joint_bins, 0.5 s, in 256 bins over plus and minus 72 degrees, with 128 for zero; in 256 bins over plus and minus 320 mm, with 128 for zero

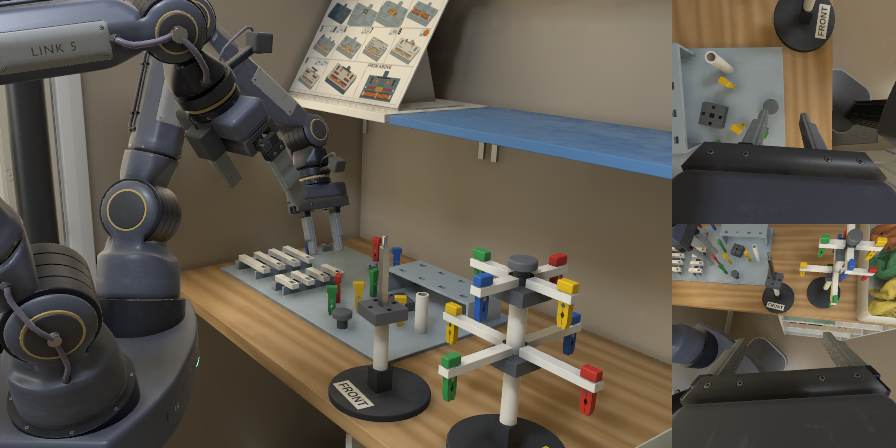R joints -26 -22 2 114 -5 66 -22, 307 -134 405, 38 41 -83, 73 -68 0, 110. L joints -8 11 -43 113 17 51 -106, 375 336 176, 19 -33 -92, -86 -51 0, 45. Torso joints 583. Base. Camera 405 -973 597, -1 96 -28, 100 1 2

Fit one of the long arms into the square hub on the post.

128 128 128 128 128 128 128 255 149 144 117 108 119 129 114 72 129 128 128 128
